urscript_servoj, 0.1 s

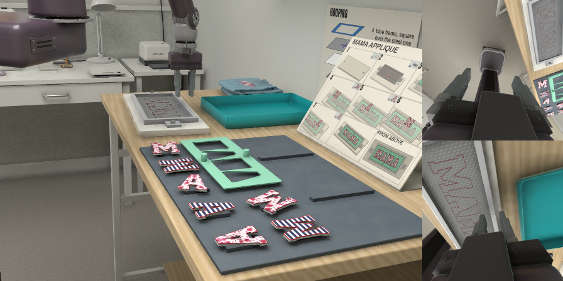R joints 12 56 23 66 0 34 -46, 526 -285 71, 0 0 -100, 55 -83 -1, 30. L joints -27 12 3 120 0 45 27, 348 41 328, 0 0 -100, 0 -100 0, 94. Torso joints 834. Base. Camera -786 -782 386, 91 28 -32, 31 -95 3
servoj([0.2049, 0.9815, 0.4063, 1.1575, 0.0051, 0.5996, -0.7966]) # right
rq_move(173) # right
servoj([-0.4758, 0.2020, 0.0488, 2.0994, -0.0013, 0.7921, 0.4767]) # left
rq_move(0) # left
set_torso([0.834])
set_base([0.000, 0.000, 0.0000])

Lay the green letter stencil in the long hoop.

servoj([0.2773, 0.8462, 0.4578, 1.2886, 0.0025, 0.5589, -0.8703]) # right
servoj([-0.4768, 0.2015, 0.0486, 2.0997, -0.0018, 0.7921, 0.4780]) # left
set_base([0.000, 0.000, 0.0002])
